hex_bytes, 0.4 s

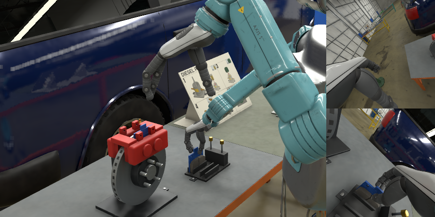R 89 836 1680, 0 100 0, -77 0 63, 20, tips 15 29 124, 24 64 126, 6 64 126. L 20 315 895, 0 100 0, 100 0 -7, 96, tips 15 12 123, 21 -106 124, 4 -106 125. Base. Camera 923, -2 36 93, 100 4 0

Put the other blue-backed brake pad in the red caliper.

8007FE81680380080DDB38018328008007BA8008007CE800800800800800800800000800800800800800800800800800800800800
